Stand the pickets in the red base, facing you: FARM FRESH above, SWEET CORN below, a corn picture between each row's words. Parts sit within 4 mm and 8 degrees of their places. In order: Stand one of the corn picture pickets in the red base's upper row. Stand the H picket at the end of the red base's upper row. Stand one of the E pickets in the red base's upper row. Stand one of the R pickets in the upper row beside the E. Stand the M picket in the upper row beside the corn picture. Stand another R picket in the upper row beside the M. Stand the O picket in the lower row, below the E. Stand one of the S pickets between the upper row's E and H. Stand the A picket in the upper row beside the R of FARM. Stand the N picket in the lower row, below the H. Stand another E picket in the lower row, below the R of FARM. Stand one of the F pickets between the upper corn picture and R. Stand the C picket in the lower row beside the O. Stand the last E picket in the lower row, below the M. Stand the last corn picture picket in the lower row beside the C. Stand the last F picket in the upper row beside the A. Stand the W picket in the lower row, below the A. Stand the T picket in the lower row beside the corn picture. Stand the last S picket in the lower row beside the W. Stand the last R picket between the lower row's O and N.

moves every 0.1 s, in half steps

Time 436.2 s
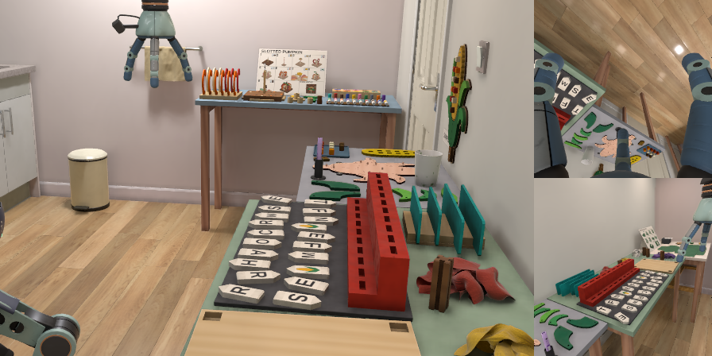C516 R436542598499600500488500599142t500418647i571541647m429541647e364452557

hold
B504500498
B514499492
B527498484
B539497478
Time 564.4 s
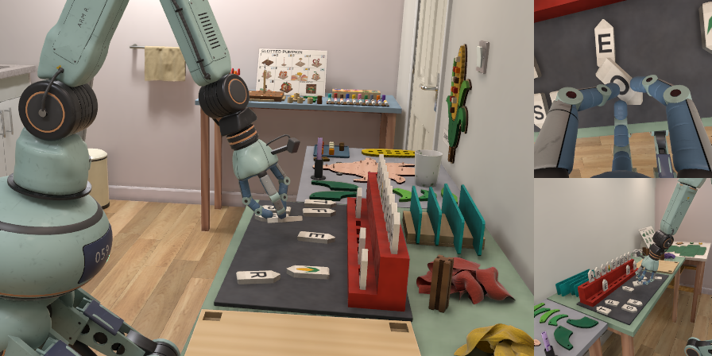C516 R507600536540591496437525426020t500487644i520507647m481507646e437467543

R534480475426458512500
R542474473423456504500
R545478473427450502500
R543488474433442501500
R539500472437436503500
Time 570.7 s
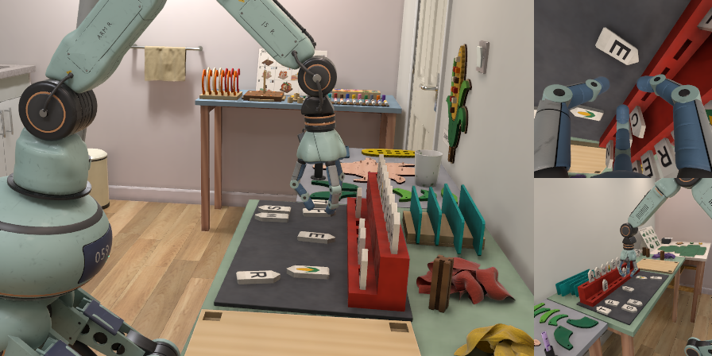C516 R530595534503600499598497482039t500473646i524514647m476514646e455479541

R507524531513506564500
R502522527513506560500
R501524521512504547500
R501528513508504533500
R500526507504502519500
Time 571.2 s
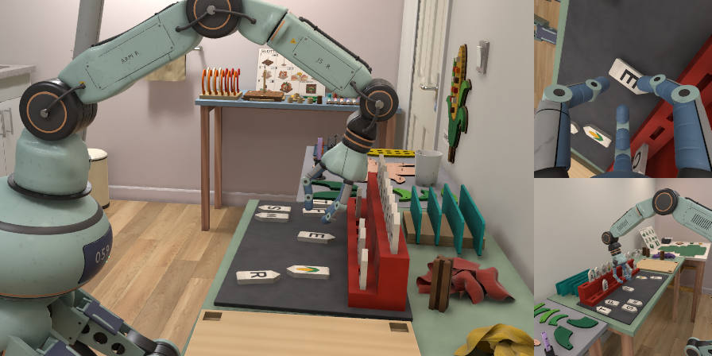C516 R530601540461591509589541480039t500473646i524514647m476514646e476502541

R499522503
R498512501
R500504500500500500500
hold
hold
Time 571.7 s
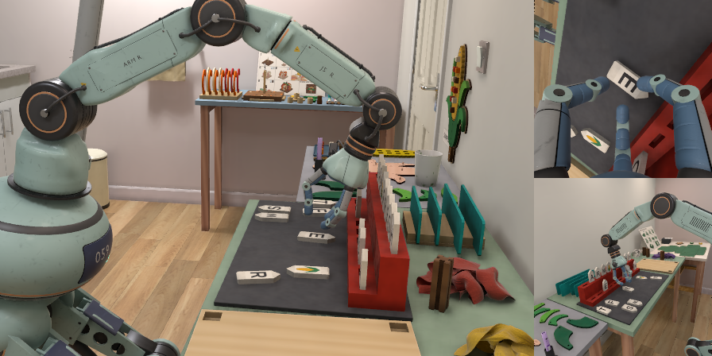C516 R530603540459591510589542480039t500473646i524514647m476514646e478506541

R500518500
R500534500498498501500
R500532500
R502520499
R499512498
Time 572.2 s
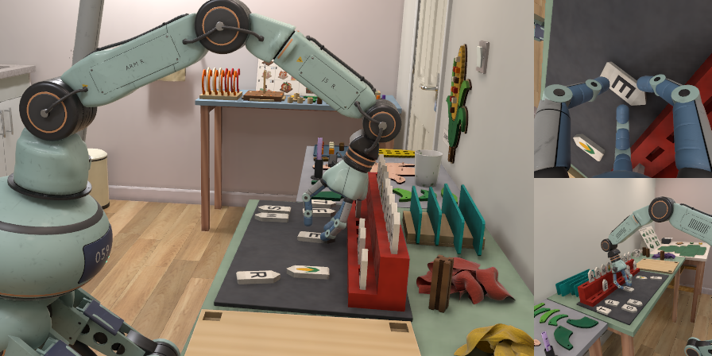C516 R529610540458591509588542481039t500473646i524514647m476514646e480509541

R500508500
R500504500
R500502500
hold
hold
R503500501t500511500i490494500m510495500
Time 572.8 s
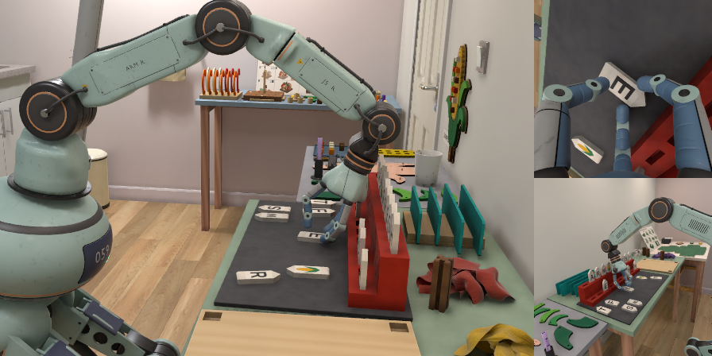C516 R529611540459591509588542481039t500473646i524514647m476514646e480510541

R504498500
Rt500503500i498499500m502499500
Rt500503498i493497497m507497497
Rt500504498i491496496m509496496
hold
Ri491497496
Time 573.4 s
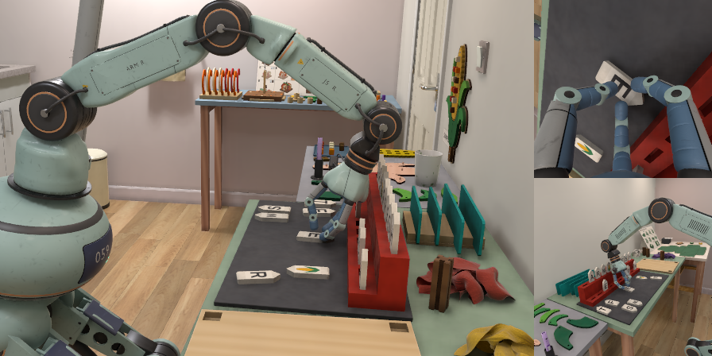C516 R530610540459591509588542481022t500485645i519508647m481508647e480510541

hold
hold
R500486500
R498470501500500496500
R500456507500498481500
